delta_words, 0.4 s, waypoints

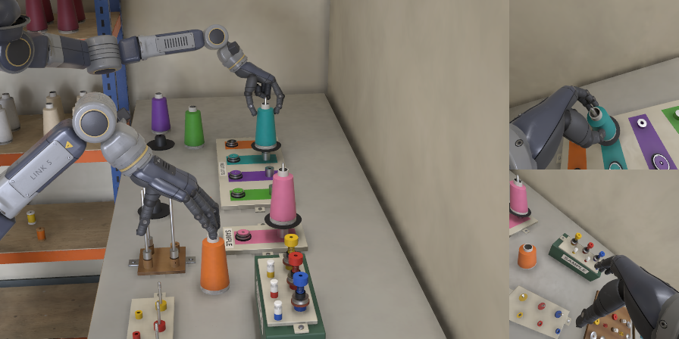R -138 607 1103, 0 100 0, 100 0 7, 96, tips 15 -12 123, 21 106 124, 4 106 125, -13 107 122, -28 104 102. L 18 698 1924, 9 95 -31, -97 1 -25, 45, tips 15 -18 124, 24 -78 125, 6 -77 125, -10 -43 56, -22 -41 51. Base. Camera 1693, -1 41 91, 100 1 0

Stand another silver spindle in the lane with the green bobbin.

R right 0 tipaway 0t500500500 L left 5 up 46 near 9 cw 1 open 7t500504500i500497500m500497500r500501505l501503506 B500500500
